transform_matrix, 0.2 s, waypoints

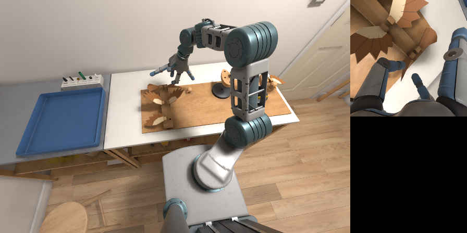R 581 87 150, 10 29 -95, 100 0 10, 29, tips 0 -24 157, 124 0 139, 0 24 158, -124 0 138. Base. Head -8 61. Camera 5 154 736, 48 -7 -88, -14 -99 0
matrix: -0.025 0.995 0.096 0.581 0.957 -0.004 0.289 0.087 0.288 0.099 -0.953 0.150; gripper: 0.029; thumb: 0.000 -0.024 0.157; index: 0.124 0.000 0.139; middle: 0.000 0.024 0.158; ring: -0.124 0.000 0.138
base: 0.000 0.000 0.000
head: -0.138 1.066

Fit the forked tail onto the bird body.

matrix: -0.016 1.000 0.010 0.582 0.951 0.012 0.309 0.121 0.309 0.014 -0.951 0.116; index: 0.123 0.000 0.139
head: -0.141 1.064
